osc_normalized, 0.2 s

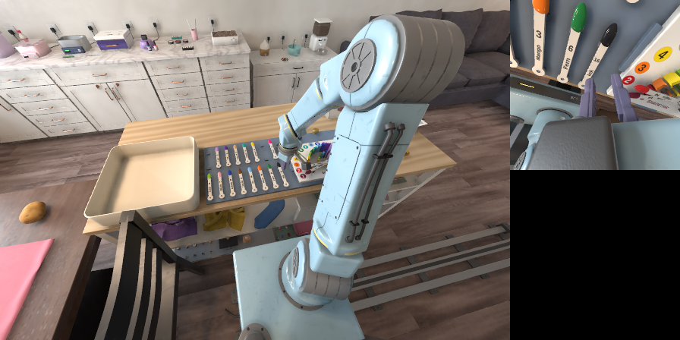R 426 -34 76, -1 0 -100, 62 -78 0, 22. Camera 14 169 608, 61 -13 -78, -20 -98 0

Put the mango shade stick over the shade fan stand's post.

[-0.003, 0.190, -0.034, -0.002, -0.002, -0.339, 0.39]
